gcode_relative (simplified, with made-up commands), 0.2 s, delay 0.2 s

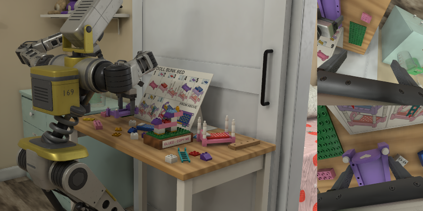R 439 162 53, 1 0 -100, -7 -100 0, 83. L 418 360 263, 44 0 -90, 0 100 0, 110. Base. Camera -848 -1238 498, 72 66 -21, 68 -74 1

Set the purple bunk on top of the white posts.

T1 G91 G1 X0.7 Y-27.5 Z36.7 A-0.1 B0.1 C11.1 S72.9
